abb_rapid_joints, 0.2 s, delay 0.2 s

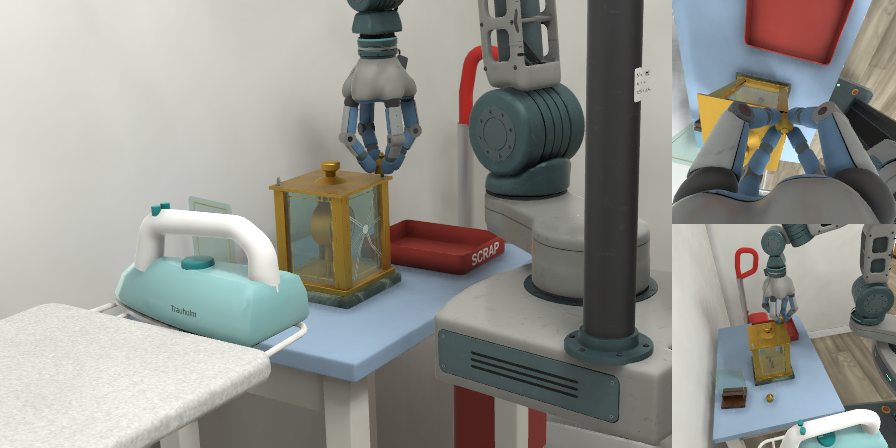R joints 29 -19 -2 117 0 65 -165, 503 -130 198, 0 0 -100, -91 41 0, 19, tips 0 -19 157, 19 0 158, 0 20 157, -19 0 157. Torso joints 554. Base. Camera -612 1124 560, 67 -69 -26, -72 -69 -4
MoveAbsJ [28.7,-19.4,-1.9,117.2,0.2,64.8,-165.2], vmax, fine, tool0;
g_MoveTo 19.3;
Set_thumb [0.0,-18.5,156.6];
Set_index [19.1,0.0,157.7];
Set_middle [0.0,19.7,157.3];
Set_ring [-19.1,0.0,156.9];
Set_torso [553.9];
Set_base [0.0,0.0,0.0];

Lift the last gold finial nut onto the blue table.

MoveAbsJ [28.1,-17.3,-7.7,120.2,0.2,67.6,-154.8], vmax, fine, tool0;
g_MoveTo 4.2;
Set_thumb [0.0,-10.8,153.0];
Set_index [4.9,1.0,150.6];
Set_middle [1.0,6.5,151.2];
Set_ring [-7.8,1.0,151.7];
